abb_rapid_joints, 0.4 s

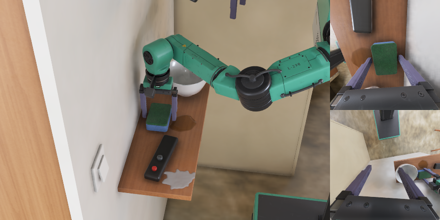R joints 116 47 -93 105 -69 101 -105, 361 -105 1204, 0 0 -100, 27 96 0, 80. L joints 67 27 -70 71 68 -92 -50, 565 169 975, 0 0 -100, 100 0 0, 80. Torso joints 865. Camera 331 1321 2027, 14 -74 -66, -99 -17 -2
T_ROB_R: MoveAbsJ [116.2,46.6,-93.1,104.6,-68.7,100.7,-105.1], vmax, fine, tool0;
T_ROB_R: g_MoveTo 80.0;
T_ROB_L: MoveAbsJ [67.5,27.1,-70.0,70.9,68.2,-91.7,-50.1], vmax, fine, tool0;
T_ROB_L: g_MoveTo 80.0;
Set_torso [865.0];

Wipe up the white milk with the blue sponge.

T_ROB_L: MoveAbsJ [67.3,27.2,-70.1,70.9,68.0,-91.3,-50.2], vmax, fine, tool0;
